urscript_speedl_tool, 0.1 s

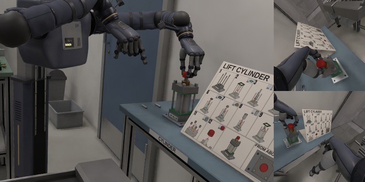R -7 173 1055, 14 97 22, 85 0 -53, 72, tips 15 -12 123, 15 106 124, 6 44 74, -10 40 66, -21 39 60. L 215 231 1181, 0 100 0, -46 0 89, 25, tips 15 -26 124, 24 -66 125, 5 -67 125, -10 -40 60, -21 -40 55. Base. Camera 427, 2 26 97, 100 -9 0

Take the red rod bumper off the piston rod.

speedl(in_tool([0.000, 0.000, 0.000, 0.00, 0.00, 0.00]), a=5) # right
rq_move(65) # right
set_thumb([0.000, 0.000, 0.000]) # right
set_index([0.000, 0.000, 0.000]) # right
set_middle([0.000, 0.000, 0.000]) # right
set_ring([0.000, 0.000, 0.000]) # right
set_little([0.000, 0.000, 0.000]) # right
speedl(in_tool([-0.005, 0.006, -0.024, 0.00, 0.00, 0.00]), a=5) # left
rq_move(227) # left
set_thumb([0.000, 0.000, 0.000]) # left
set_index([0.000, 0.000, 0.000]) # left
set_middle([0.000, 0.000, 0.000]) # left
set_ring([0.000, 0.000, 0.000]) # left
set_little([0.000, 0.000, 0.000]) # left
set_base([0.000, 0.000, 0.00])
